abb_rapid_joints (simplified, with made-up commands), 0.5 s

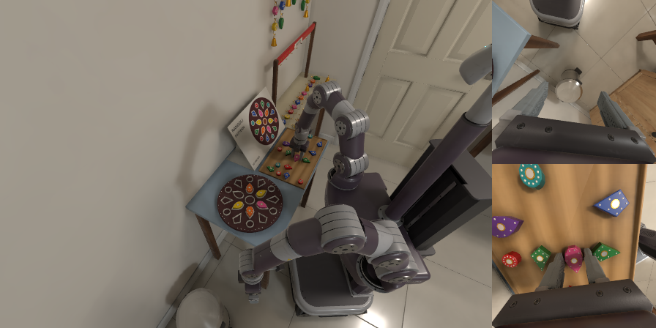R joints 68 21 45 97 1 16 -128, 185 -494 24, 1 0 -100, -86 51 -1, 39. L joints 1 31 11 100 0 38 -1, 466 194 134, 0 0 -100, 0 100 0, 94. Torso joints 654. Base. Camera 455 405 1030, 2 -65 -76, -100 2 -5
T_ROB_R: MoveAbsJ [68.0,21.3,44.9,97.2,0.9,16.1,-128.0], v10, fine, tool0;
T_ROB_R: g_MoveTo 38.7;
T_ROB_L: MoveAbsJ [0.9,30.6,11.1,100.4,-0.1,38.0,-0.8], v10, fine, tool0;
T_ROB_L: g_MoveTo 94.0;
Set_torso [654.5];
Set_base [0.0,0.0,0.0];

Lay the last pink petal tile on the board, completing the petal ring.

T_ROB_R: MoveAbsJ [67.8,19.6,44.2,98.2,0.8,17.5,-127.6], v20, fine, tool0;
T_ROB_R: g_MoveTo 0.0;
Set_base [0.1,0.0,0.0];
